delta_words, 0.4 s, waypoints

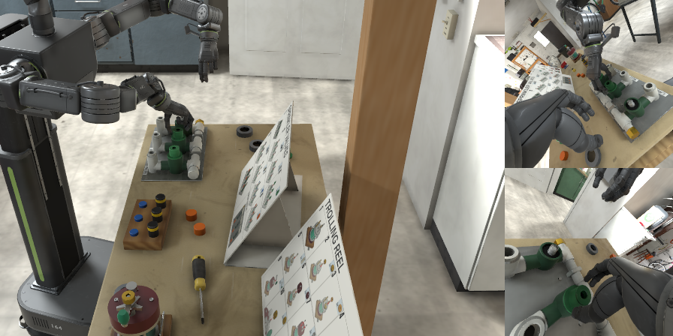R -237 901 1544, 0 100 0, 89 0 46, 44, tips 13 10 105, 20 67 106, 6 66 105, -8 35 49, -18 33 45. L -156 793 1710, 1 100 0, 3 0 100, 31, tips 13 -17 105, 20 -61 105, 6 -61 105, -9 -34 55, -18 -32 50. Base. Camera 995, 0 56 83, 100 -1 0

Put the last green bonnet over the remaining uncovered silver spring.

R right 15 up 45 near 56 cw 12 open 7t500498500i500504500m500505500r500499505l501500503 L right 0 tipaway 0t500500500i500501500m500500500r500500499l500500500 B500500500
